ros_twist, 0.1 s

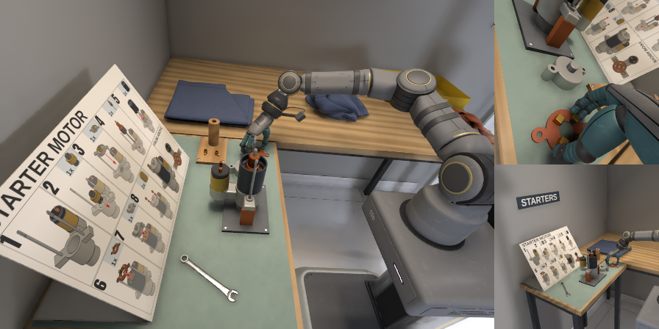R 484 -255 15, -3 4 -100, 82 57 0, 46, tips 13 10 105, 20 68 106, 5 69 105. Base. Camera 577 357 516, -9 -73 -68, -99 1 12

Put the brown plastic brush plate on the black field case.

twist: {linear: {x: 0.000, y: 0.000, z: 0.000}, angular: {x: 0.00, y: 0.00, z: 0.00}}
gripper: {position: 0.030}
thumb: {thumb_x: 0.002, thumb_y: -0.037, thumb_z: 0.001}
index: {index_x: 0.000, index_y: -0.029, index_z: 0.000}
middle: {middle_x: 0.000, middle_y: 0.035, middle_z: 0.009}
cmd_vel: {linear: {x: 0.000, y: 0.000}, angular: {z: 0.00}}
